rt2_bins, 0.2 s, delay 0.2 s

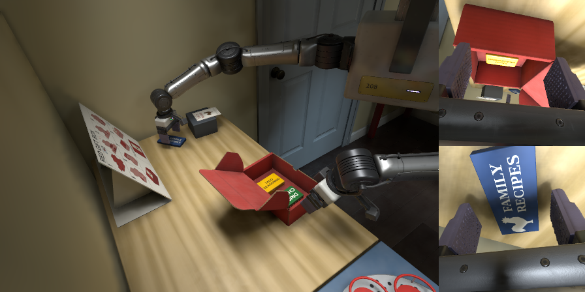R 403 -780 41, 0 0 -100, 99 12 0, 80. L 559 -116 116, -18 -39 -91, 91 -41 0, 84. Base. Camera 1076 -64 694, -65 -45 -62, -50 86 -10

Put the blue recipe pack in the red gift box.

0 128 128 126 128 128 128 37 128 128 128 128 128 128 27 128 128 128
